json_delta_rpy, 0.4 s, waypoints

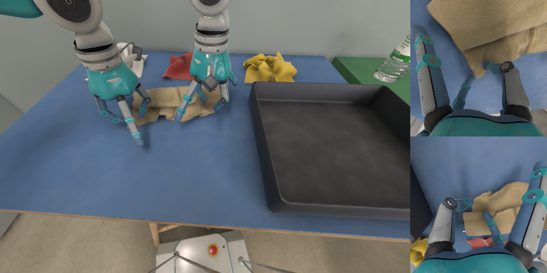R 451 -68 28, -1 0 -100, 82 57 -1, 27, tips 0 -20 123, 96 0 108, 0 20 123, -96 0 108. L 437 119 20, 0 0 -100, 32 -95 0, 26, tips 0 19 123, 93 0 111, 0 -20 123, -95 0 110. Base. Head -9 52. Camera 151 -11 278, 61 -9 -79, -15 -99 0

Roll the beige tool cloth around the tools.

{"right": {"position": {"x": -0.2, "y": 0.4, "z": -15.0}, "rotation": {"roll": 0.0, "pitch": 0.1, "yaw": -0.2}, "grip": 0.22, "thumb": {"thumb_x": 0.0, "thumb_y": -0.4, "thumb_z": 0.0}, "index": {"index_x": 0.3, "index_y": 0.0, "index_z": -0.3}, "middle": {"middle_x": 0.0, "middle_y": 0.1, "middle_z": 0.0}, "ring": {"ring_x": -0.1, "ring_y": 0.0, "ring_z": -0.1}}, "left": {"position": {"x": -0.5, "y": 0.3, "z": -10.3}, "rotation": {"roll": 0.0, "pitch": -0.1, "yaw": -0.1}, "thumb": {"thumb_x": 0.0, "thumb_y": 0.2, "thumb_z": 0.1}, "index": {"index_x": 3.6, "index_y": 0.0, "index_z": -3.5}, "middle": {"middle_x": 0.0, "middle_y": 0.3, "middle_z": 0.2}, "ring": {"ring_x": -1.6, "ring_y": 0.0, "ring_z": -0.7}}, "base": {"forward": 0.1, "left": 0.0, "turn_left": 0.0}}
